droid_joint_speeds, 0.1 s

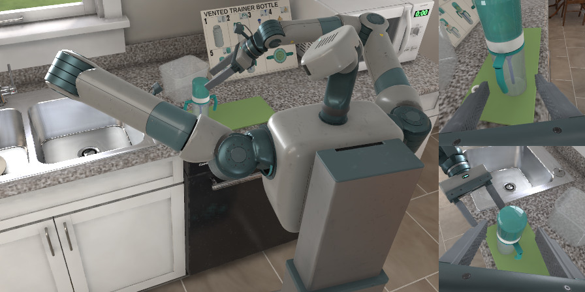R joints 103 19 -88 111 -101 51 35, 575 161 218, 29 65 -70, 91 -41 1, 86. L joints -45 125 10 118 -139 -24 41, 567 246 82, 36 -79 -49, -91 -41 -1, 82. Torso joints 690. Base. Camera -729 523 1008, 75 -23 -62, -27 -96 3

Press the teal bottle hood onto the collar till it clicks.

[0.20, 0.26, 0.16, 0.18, 0.35, 0.13, -0.10, 0.33, 0.66, 0.13, -0.83, -0.07, -0.09, -0.57, 0.06, 0.36, 0.002, 0.000, 0.000, 0.00]
